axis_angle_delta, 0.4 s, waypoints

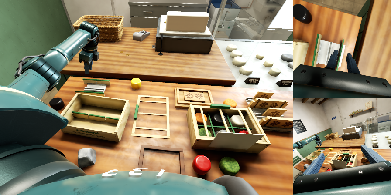R 379 -343 1208, 63 77 -7, 77 -63 -5, 110. L 487 616 967, -13 28 -95, 91 41 0, 28. Base. Head 30 46. Camera 99 40 1399, 60 35 -72, 50 -87 0

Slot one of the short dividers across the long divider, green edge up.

right position: 0.0 0.0 0.0
left position: 0.0 0.0 -3.8; rotation: 0.61 -0.78 -0.12 0.1; gripper: 2.3
base: 0.0 0.0 0.0
